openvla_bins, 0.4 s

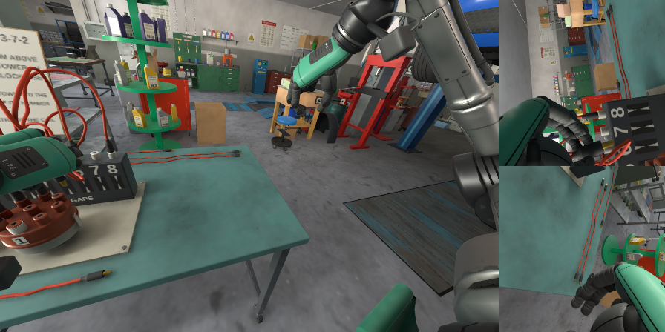R 146 -136 397, 30 45 84, -95 3 32, 24, tips 15 27 125, 24 66 125, 7 66 125, -10 41 66, -21 39 59. L -366 9 314, -72 10 69, -54 54 -64, 9, tips 15 -37 123, 23 -61 125, 6 -60 124, -10 -43 56, -22 -42 51. Base. Head -30 22. Camera 1234, 11 -83 -54

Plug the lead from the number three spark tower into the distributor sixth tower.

128 128 128 128 128 128 64 128 128 128 128 128 128 128 128 128 128 128 128 128 128 128 86 139 153 139 121 175 0 128 128 128 128 128 128 128 128 128 128 128 128 128 128 128 128 128 128 128 128
